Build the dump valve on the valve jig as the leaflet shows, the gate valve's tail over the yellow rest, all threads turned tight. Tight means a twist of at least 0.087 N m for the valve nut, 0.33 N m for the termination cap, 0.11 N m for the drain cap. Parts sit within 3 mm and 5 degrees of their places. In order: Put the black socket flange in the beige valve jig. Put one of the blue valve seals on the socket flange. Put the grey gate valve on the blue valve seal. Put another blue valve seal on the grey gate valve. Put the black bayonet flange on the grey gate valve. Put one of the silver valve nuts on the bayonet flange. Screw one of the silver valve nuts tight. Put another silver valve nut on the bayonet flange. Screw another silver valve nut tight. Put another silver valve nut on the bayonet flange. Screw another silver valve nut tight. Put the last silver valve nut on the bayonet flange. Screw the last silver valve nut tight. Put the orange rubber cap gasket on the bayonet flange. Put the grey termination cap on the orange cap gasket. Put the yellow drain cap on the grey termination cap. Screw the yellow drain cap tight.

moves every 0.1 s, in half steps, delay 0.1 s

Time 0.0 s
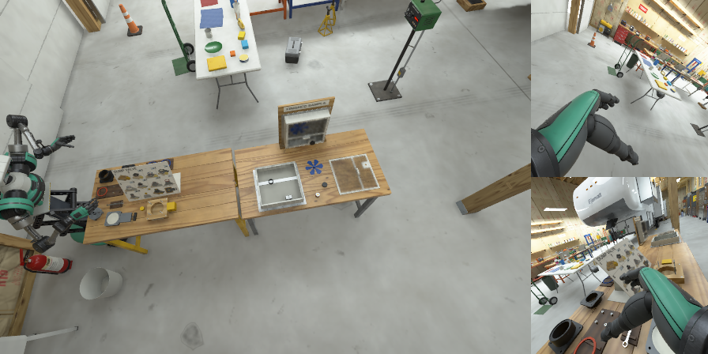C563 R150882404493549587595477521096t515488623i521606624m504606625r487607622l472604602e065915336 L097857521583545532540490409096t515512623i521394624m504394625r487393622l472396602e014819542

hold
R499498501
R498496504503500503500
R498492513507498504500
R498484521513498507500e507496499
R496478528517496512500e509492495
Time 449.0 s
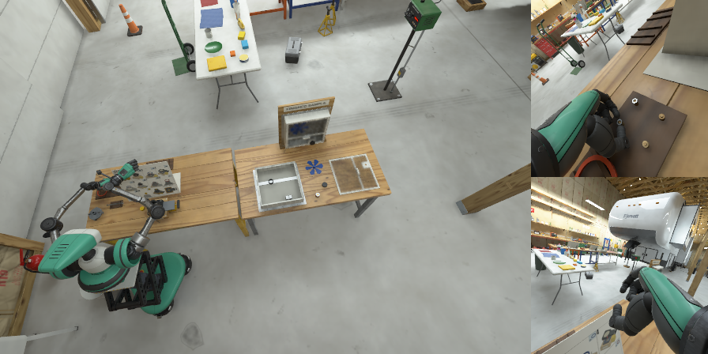C563 R254832448506572569569447550013t517527606i517567608m507544574r490540566l478539559e284877381 L150935458516599495466500406006t517469607i518438608m506457574r491460566l479461560e103879360

Lt500503500i500505500
Li500505500
Li501506500
Li501506500
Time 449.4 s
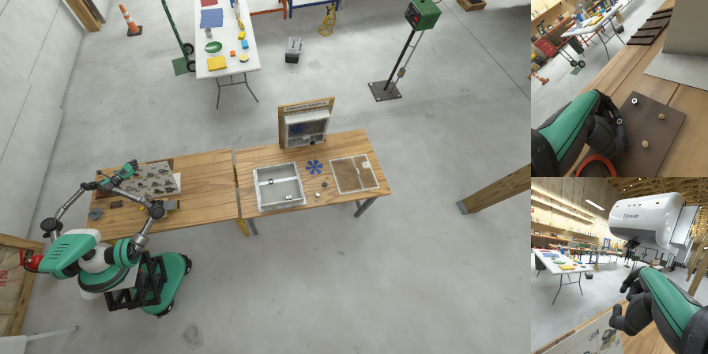C563 R254832448506572569569447550013t517527606i517567608m507544574r490540566l478539559e284877381 L150935458516599495466500406005t517471607i518444608m506457574r491460566l479461560e103879360

Lt500498500i500502499
Lt501494498i501503497m500500498r500500498l500500498
Lt501492497i501504496m500500497r500500497
Li501505497m500500497l501500497
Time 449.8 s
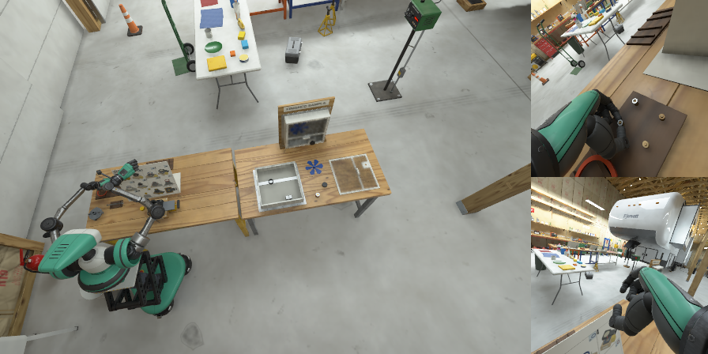C563 R254832448506572569569447550013t517527606i517567608m507544574r490540566l478539559e284877381 L150935458516599495466500406002t517469607i519447608m506457574r491460566l479461559e103879360

Lt500495498i500506498m500500497r500500497
Li501506497m500500497r500500497l501499497
Lm500500497
Lm500500497r499500497l500500498
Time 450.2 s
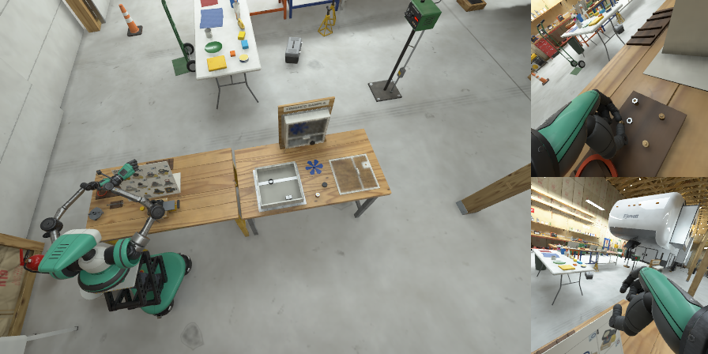C563 R254832448506572569569447550013t517527606i517567608m507544574r490540566l478539559e284877381 L150935458516599495466501406000t518466606i519447608m506456569r491460562l479460556e103879360

Lt500497498i501505497r500500498l500500499
Lt500499499i500502499m500500501r500500501
Lt500501500i500499500l500500501
Lt500502500
Lt500503501i500498500
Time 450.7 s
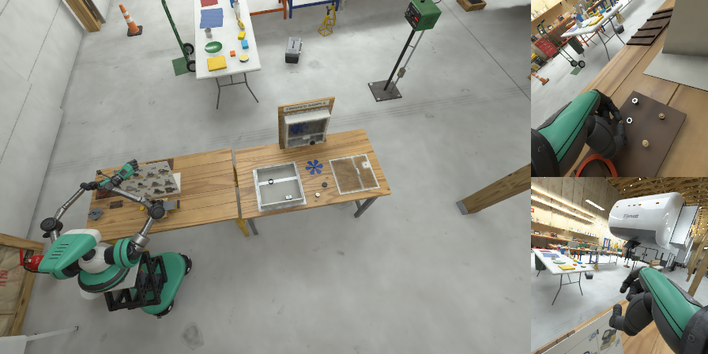C563 R254832448506572569569447550013t517527606i517567608m507544574r490540566l478539559e284877381 L150935458516599495466500406001t518467606i519446608m506457569r491460562l479460555e103879360

Lt500503500i499497500
Lt500506500i499492500m500500501r500500501l501500501
Lt499508500i498488500m500500502r500500502l500500502
Lt500505500m500501503
Lt499500500m500500504r500500502l500500502
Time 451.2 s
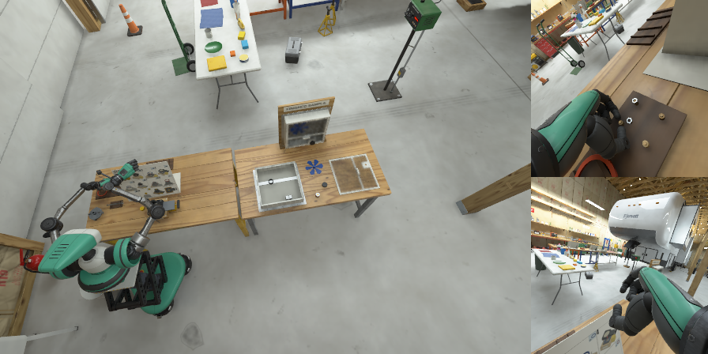C563 R254832448506572569569447550013t517527606i517567608m507544574r490540566l478539559e284877381 L150935458516599495466500406010t517473607i518439608m507457570r491460563l479460556e103879360

Lt500497500r500500502l500500502
hold
hold
Lm500500501r499500501l500501501
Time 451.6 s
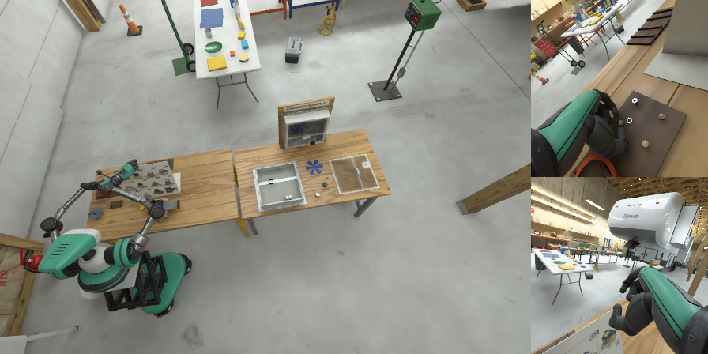C563 R254832448506572569569447550013t517527606i517567608m507544574r490540566l478539559e284877381 L150935458516599495466500406013t517473607i517433608m507457574r490460565l479461559e103879360

hold
L500494500
L500486500
L500480500
L499480499
L499488499
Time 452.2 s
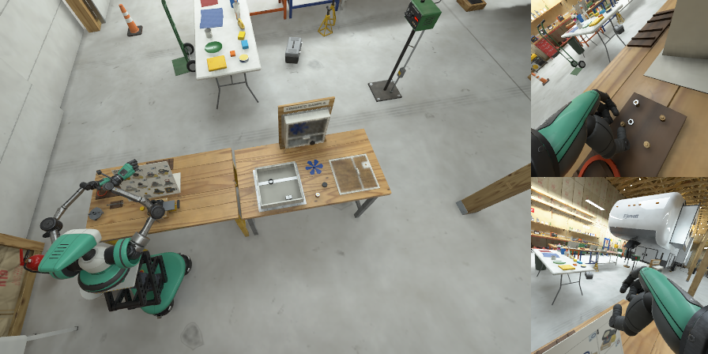C563 R254832448506572569569447550013t517527606i517567608m507544574r490540566l478539559e284877381 L150933459516599495466501406012t517472607i517433608m507457574r490460566l478461560e103878360

hold
hold
L497492500
L493486501
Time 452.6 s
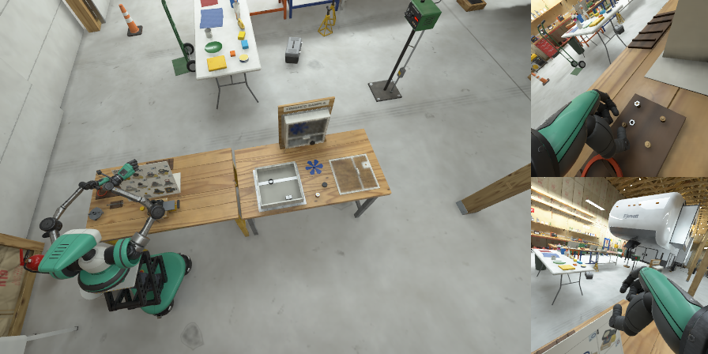C563 R254832448506572569569447550013t517527606i517567608m507544574r490540566l478539559e284877381 L150931458516599495466500406012t517472607i517433608m507457574r490460566l478461560e103877360

L490482504
L490482504497500500500
L491482503
L491484503
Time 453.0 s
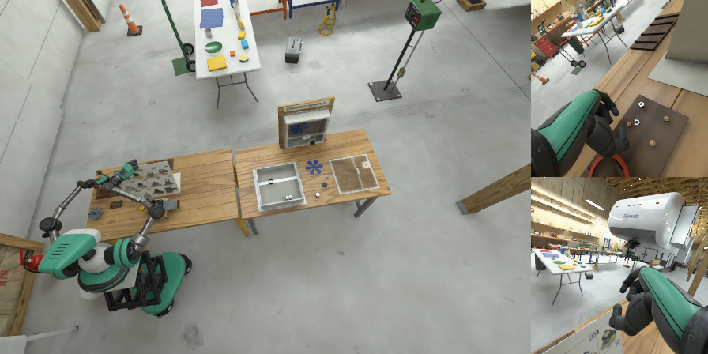C563 R254832448506572569569447550013t517527606i517567608m507544574r490540566l478539559e284877381 L148927459516598493466499406012t517472607i517433608m507457574r490460566l478461560e103877360

hold
L497496500
hold
hold
L504502499501512499500t500499499i500502499
